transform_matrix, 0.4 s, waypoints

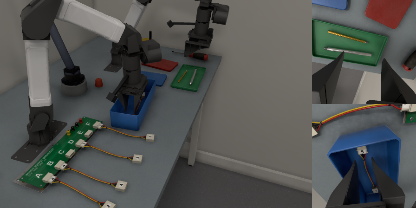R 292 -123 52, 0 11 -99, -100 -4 0, 30. L 398 297 114, -5 4 -100, 0 100 4, 75. Camera 587 -824 579, -23 80 -55, 96 30 2
right matrix: 0.039 -0.999 -0.003 0.292 -0.993 -0.039 0.114 -0.123 -0.114 -0.002 -0.993 0.052; gripper: 0.030
left matrix: -0.999 -0.005 -0.050 0.398 -0.007 0.999 0.041 0.297 0.050 0.042 -0.998 0.114; gripper: 0.075

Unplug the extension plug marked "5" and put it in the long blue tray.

right matrix: 0.040 -0.999 0.003 0.292 -0.992 -0.039 0.119 -0.121 -0.119 -0.007 -0.993 0.112; gripper: 0.058
left matrix: -0.999 -0.004 -0.051 0.398 -0.007 0.999 0.041 0.297 0.051 0.042 -0.998 0.114
